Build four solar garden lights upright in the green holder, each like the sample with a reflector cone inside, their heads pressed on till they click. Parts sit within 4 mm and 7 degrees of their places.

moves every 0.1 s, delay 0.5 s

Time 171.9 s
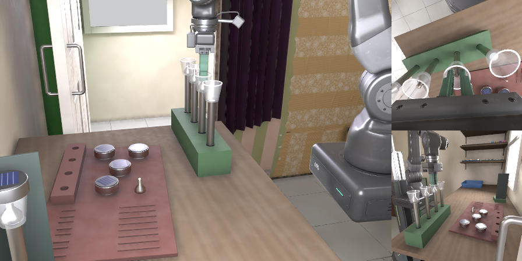C523 R504575512500600501502501400011e574465477

R479504467
R475514461500501500507
R473520458
R474524458500502501512
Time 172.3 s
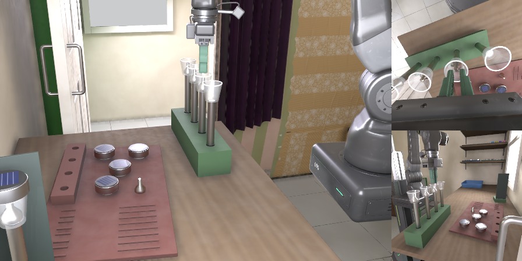C523 R503568510500600501502501400011e577464476

R474527459499502501500
R475529461499502500514
R476531462
R476533463499502501500
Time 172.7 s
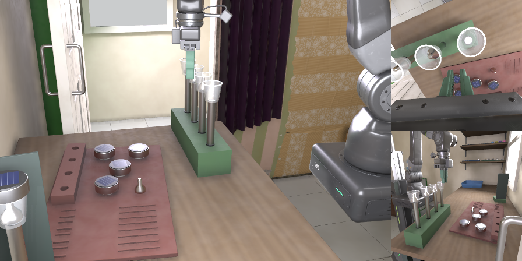C523 R492573494500600501500501400011e569467471

R477534464499502501500
R479536466
R481539469499501500500
R483541473499502500500
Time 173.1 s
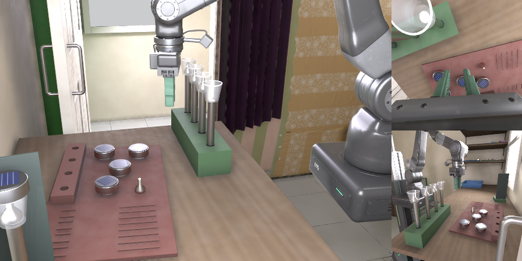C523 R481585477501600501497501400025e555473465

R487538481
R493532488
R497520495500500501500
R500510498
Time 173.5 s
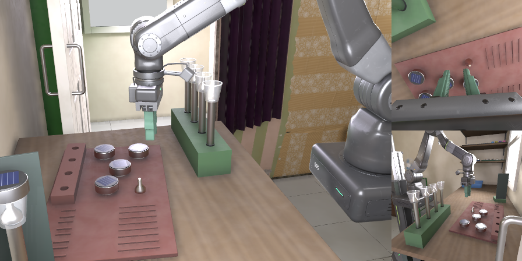C523 R471601462501600500495500400025e542483457

R501503500
hold
hold
hold
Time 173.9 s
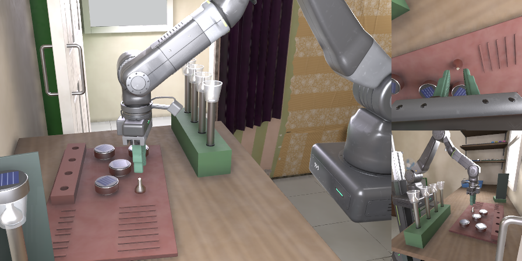C523 R467615456501600500494500400025e533492453

hold
hold
hold
R501499501
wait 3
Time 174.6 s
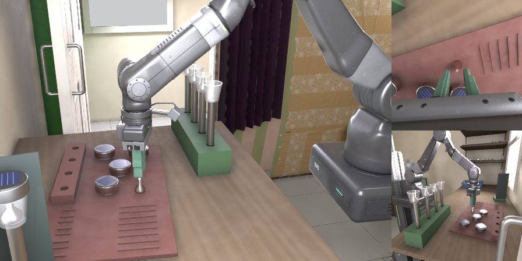C523 R467616456500600500494500400025e533492453

R500505500
R500511500
R500513499
R501512499
R501507500
hold
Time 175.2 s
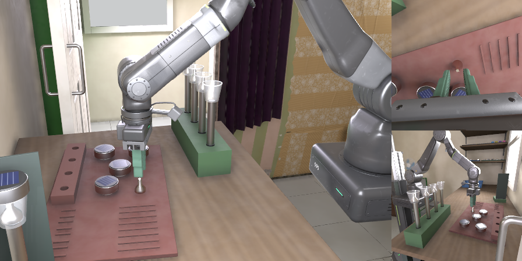C523 R467617457500600500494500400025e532493453

hold
R501499500500500500475
hold
hold
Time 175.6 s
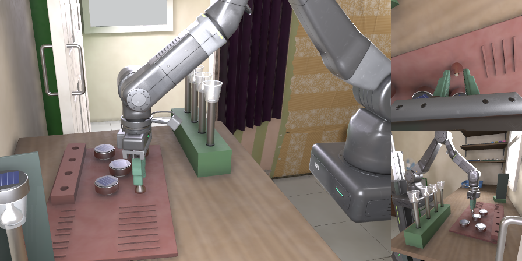C523 R466622456500600500494500400025e530496452

hold
hold
hold
hold
hold
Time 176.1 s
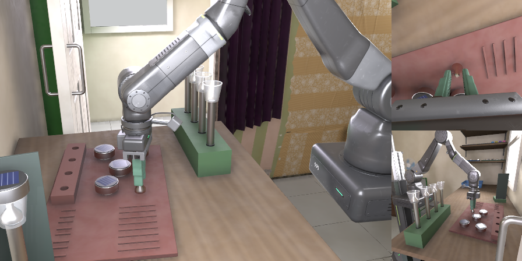C523 R466622456500600500494500400009e530496452

R500497500
R500493500
R501483500
R502472501
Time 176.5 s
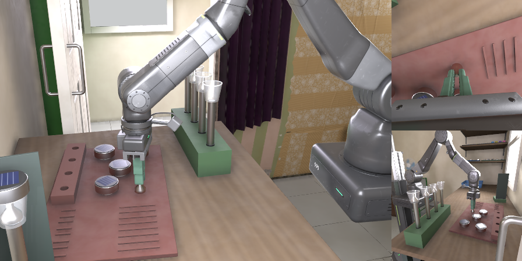C523 R466622456500600500494500400008e530496452

R505461504
R509454507
R513452510
R517452514
R521455517
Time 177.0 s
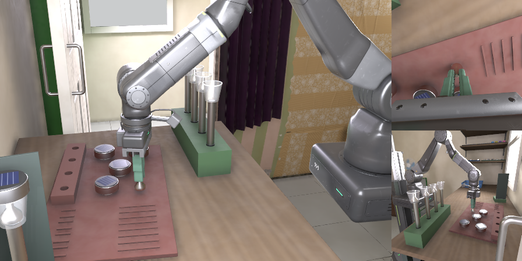C523 R466617456500600500494500400008e533492453

R524457519
R527459521
R529461523
R531464525
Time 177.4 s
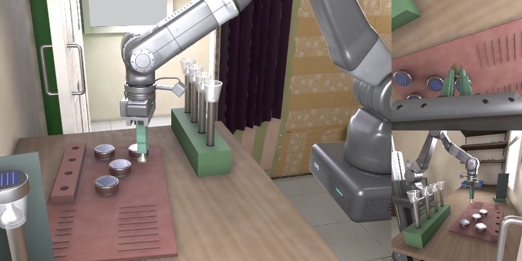C523 R470598460500600500494500400008e546480457

R531466526
R533468527500500499500
R535471527
R535476528
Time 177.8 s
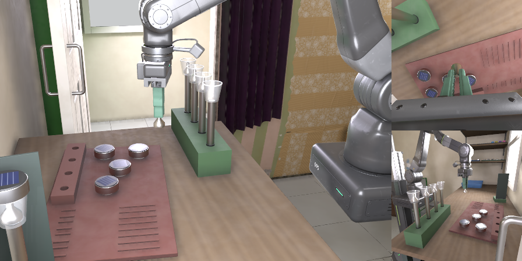C523 R481580468500600500494500400008e562470462

R533482527
R528492522
R520501516
R510505509
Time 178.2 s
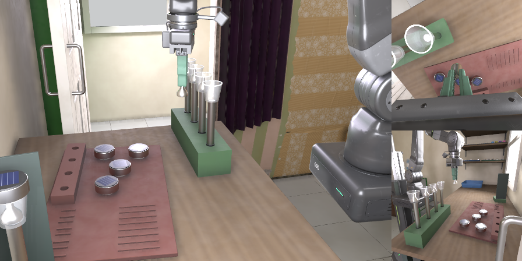C523 R495565480500600500494500400008e578464467

R504505503
R501503500
hold
hold
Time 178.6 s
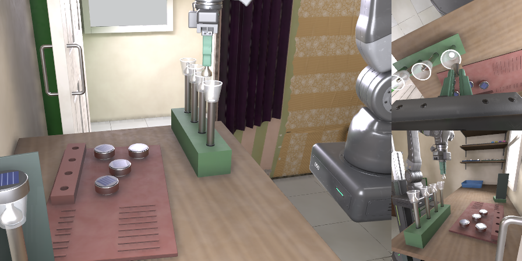C523 R508559490500600500494500400008e589461469

hold
hold
hold
R500500499
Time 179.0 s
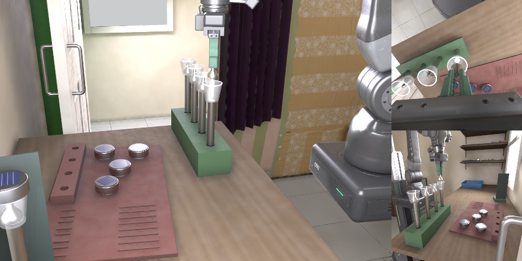C523 R509561491501600500494500400008e589461470

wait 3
R501505500
R501510500
R501515499
R501517499
R500518500
R501518500
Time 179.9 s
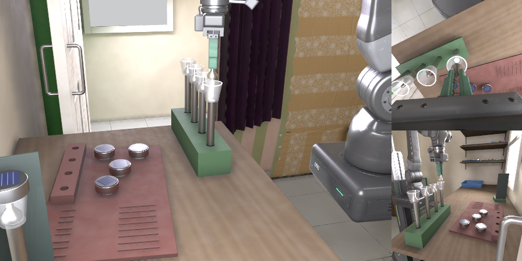C523 R509562491501600500494500400008e588461470

R501516500
R501512500
R501507500
hold
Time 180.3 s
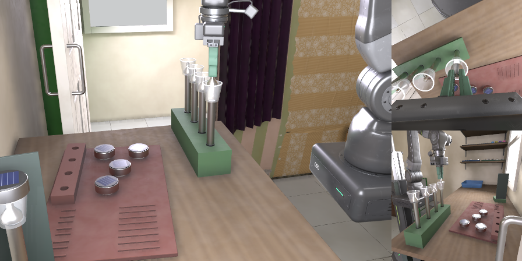C523 R509568491501600500494500400008e585462470

hold
hold
R500499499500500500510
R500499499500500500503
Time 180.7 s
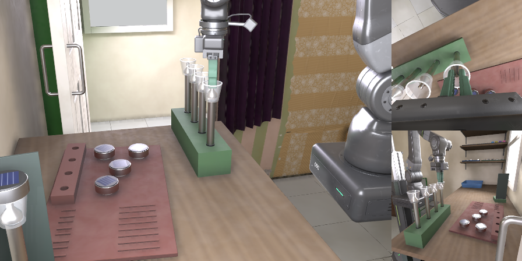C523 R509575491501600500494500400008e581463470

hold
hold
hold
hold
hold
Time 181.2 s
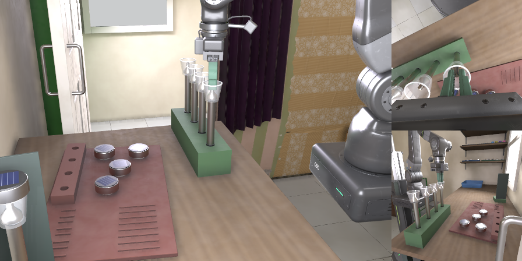C523 R509575491501600500494500400008e581463470

R501497500
R501493500
R501485500
R500479500
R494478502
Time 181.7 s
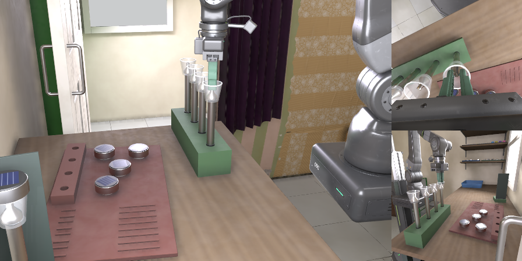C523 R509575491501600500494500400011e581463470

R486483504500501500500
R476499505
R469515507500501500524
R465527508
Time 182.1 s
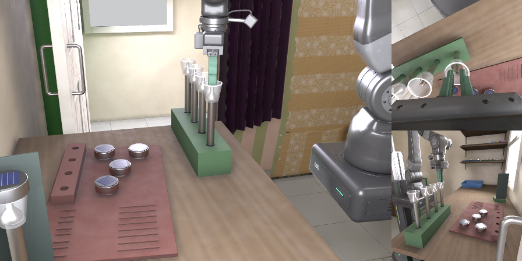C523 R509569491501600500494500400011e585462470

R464532508500501500540
R465536508500501501540
R466538508500501501540
R468539508500502501540
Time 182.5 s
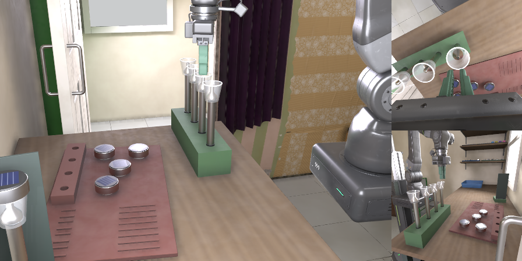C523 R500568494501600500492500400011e577464471

R468539507501502501533
R469540507
R470540507500501501500
R472540507
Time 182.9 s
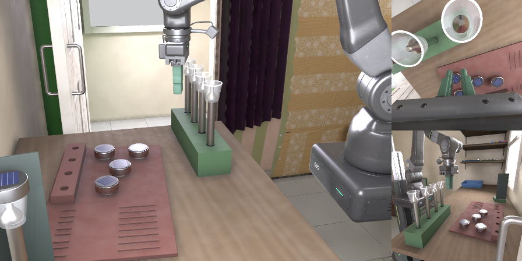C523 R484583497501600500491500400037e557473474

R474539506500501501500
R480534504
R486527503
R492516502
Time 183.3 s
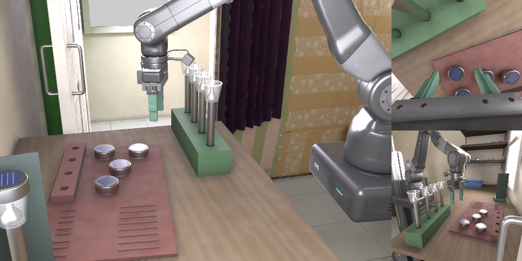C523 R470601501501600500489500401070e539485476

R497508501
hold
hold
hold
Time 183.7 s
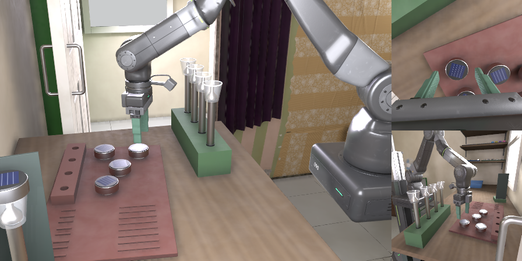C523 R461616503501600500488500401070e527498478

hold
R501499499
hold
R501498499
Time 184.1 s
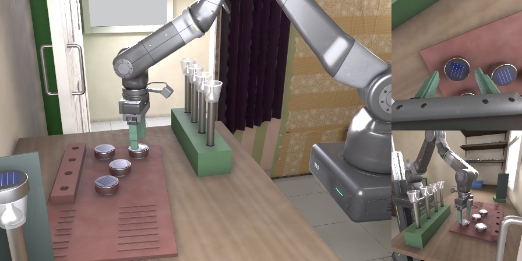C523 R460619503500600500488500401070e526499479

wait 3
R501503500
R501508500
R501514499
R501517499
R501515499
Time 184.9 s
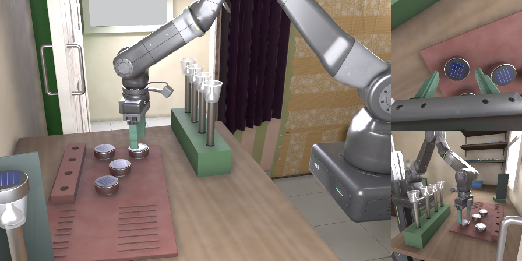C523 R460618503500600500488500401070e526499479

R501510499
hold
hold
R500499500500500500471
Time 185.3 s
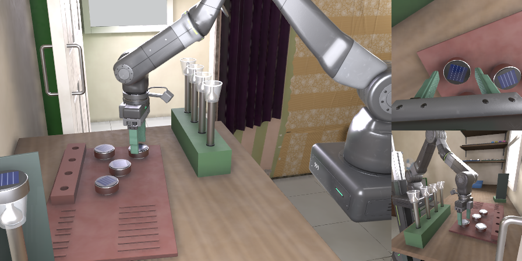C523 R460624503500600500488500401070e523502479

hold
hold
hold
hold
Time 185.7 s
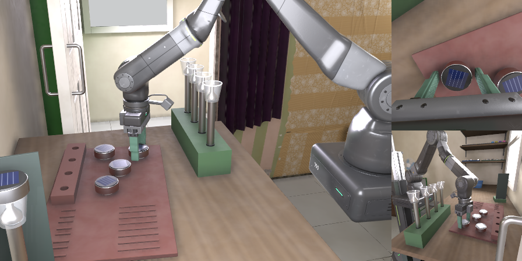C523 R460627503500600500488500401070e522504479

hold
hold
hold
R501496499
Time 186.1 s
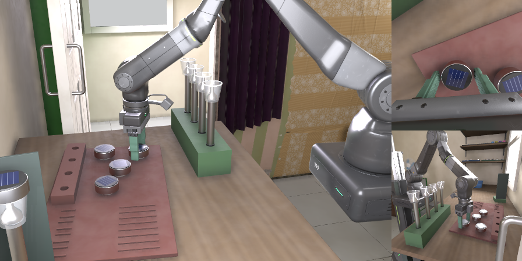C523 R460627503500600500488500401055e522504479

R501491500
R502480500
R503469502
R507458508500501500500
R511453515500502500500
R515451521500502500500
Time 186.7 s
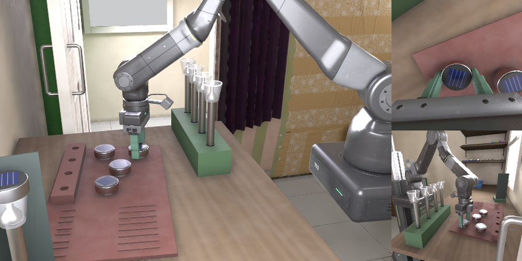C523 R460625503500600500488500401054e523503479

R517453524500503500500
R519455527500503499500
R520456529500502499500
R521457530500502500500
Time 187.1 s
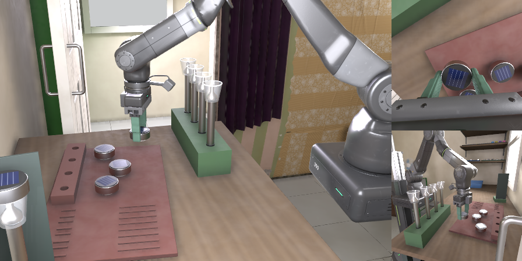C523 R462609507500600500486500401054e531494480

R522459531501503500500
R523461533501503499500
R524462534500503499500
R525464535500503500500
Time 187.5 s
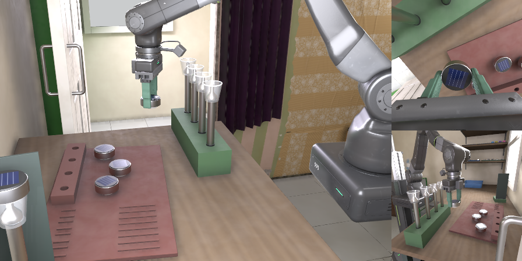C523 R470589518500600500483500401054e542484484

R526468536500503500500
R525475536
R523484534500502499500
R519498526
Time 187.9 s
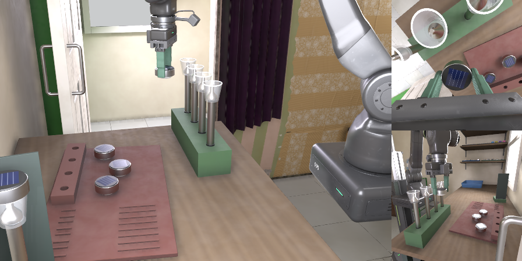C523 R479572533500600500479500402054e552477489

R513509516
R506511507501500500500
R502507502
R501504499
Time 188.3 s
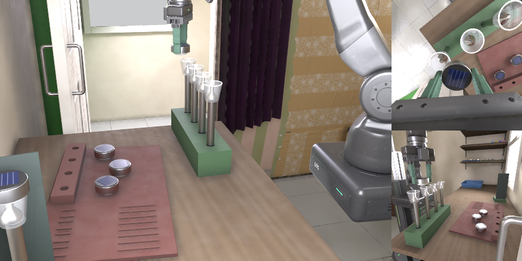C523 R490562548501600499475499403054e559475494

hold
hold
hold
R501503499
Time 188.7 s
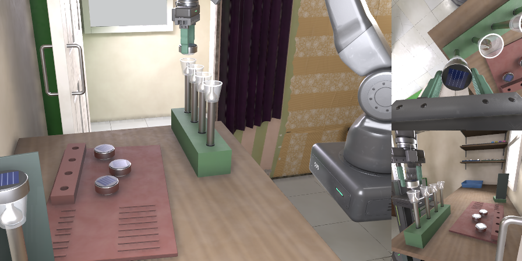C523 R493566553501600500475500403054e559476496

R501508499
R501510499
R502509499
R502509499
R501509499
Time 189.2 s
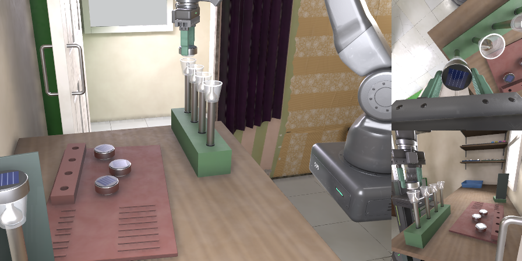C523 R493567553501600500475500403054e559476497

R501510499
R501512499
hold
hold
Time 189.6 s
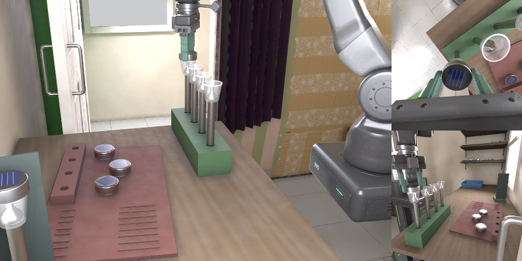C523 R493571553501600500475500403054e558477497

R501507499
R501502499
R501497499
R501494499
R501493499
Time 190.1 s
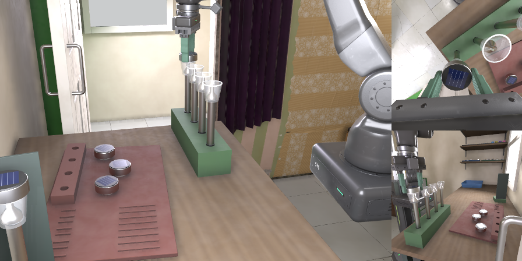C523 R493571553500600500475500403054e558477497

hold
hold
hold
R501502499
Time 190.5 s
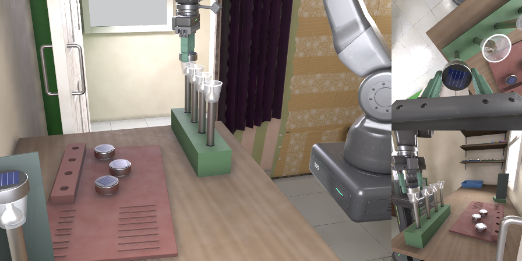C523 R493570553501600500475500403054e558477497

R501504499500500500516
R501503499
hold
hold
hold
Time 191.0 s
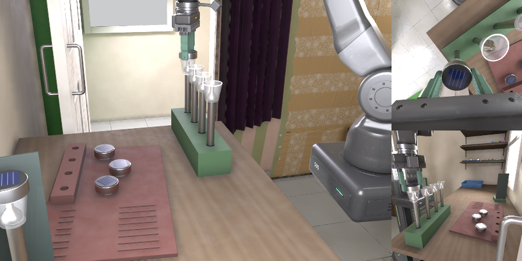C523 R493570553501600500475500403054e558476497

hold
R501496499
R501492499
R501483499
